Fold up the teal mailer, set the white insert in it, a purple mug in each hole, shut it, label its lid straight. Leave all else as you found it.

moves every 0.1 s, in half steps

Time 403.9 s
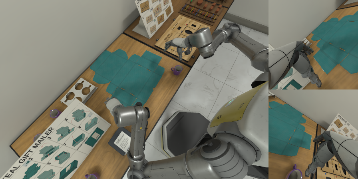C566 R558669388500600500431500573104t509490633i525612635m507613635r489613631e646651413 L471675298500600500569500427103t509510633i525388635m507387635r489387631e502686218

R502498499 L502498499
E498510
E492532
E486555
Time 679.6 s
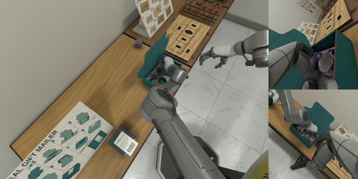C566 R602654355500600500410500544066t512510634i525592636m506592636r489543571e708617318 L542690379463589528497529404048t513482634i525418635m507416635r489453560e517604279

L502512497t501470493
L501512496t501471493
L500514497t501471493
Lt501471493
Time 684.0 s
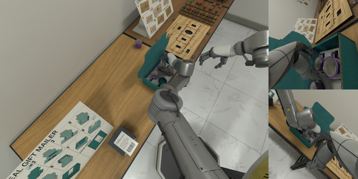C566 R602654355500600500410500544066t512510634i525592636m506592636r489543571e708617318 L543683379452586516501518402061t512488634i525411635m507411635r489457571e522606279

L480436457499500494500
L466454429496498492500e408466476
L456474412496498489500e403478459
L452486404495500486500e404486448
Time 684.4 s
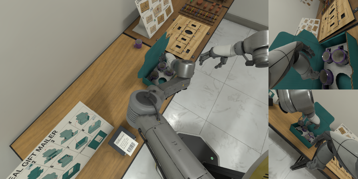C566 R602654355500600500410500544066t512510634i525592636m506592636r489543571e708617318 L538672366457589515502517401060t512488634i525411635m507411635r489457571e502599273

L452494401492500487500e410492440
L452494404492498487500e419490439
L452494404494498488500e422488434
L453494402494498488500e427488427
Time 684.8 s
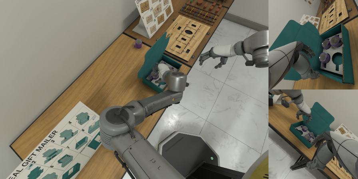C566 R602654355500600500410500544066t512510634i525592636m506592636r489543571e708617318 L528671345466593512504514401060t512488634i525411635m507411635r489457571e482597259

L453494402494498488500e431486423
L452494401492500487500e434484418
L452496401494500485500e439484411
L453496402495498486500e443478409
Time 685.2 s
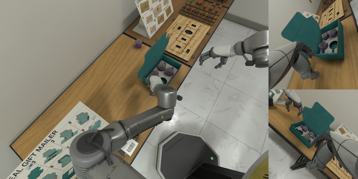C566 R602654355500600500410500544066t512510634i525592636m506592636r489543571e708617318 L518669324476597509505510401060t512488634i525411635m507411635r489457571e468594240

L452494404494498488500
L452496401492500487500
L452496401494500485500
L452496401495498486500e467462395
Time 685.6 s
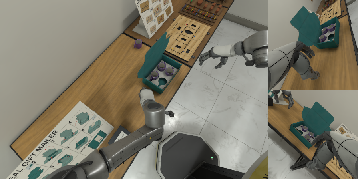C566 R602654355500600500410500544066t512510634i525592636m506592636r489543571e708617318 L508668304485599505506507400060t512488634i525411635m507411635r489457571e458589217

L453494402495498486500
L453494402492500487500
L455496406494500488500
L458496413495500486500
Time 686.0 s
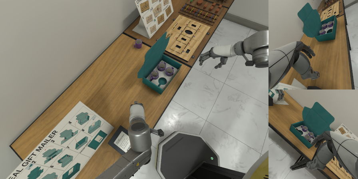C566 R602654355500600500410500544066t512510634i525592636m506592636r489543571e708617318 L499667283494600502507503400060t512488634i525411635m507411635r489457571e454580193

L466496429496500489500
L476496449498500493500
L489498472498498496500
L497500490e499488504
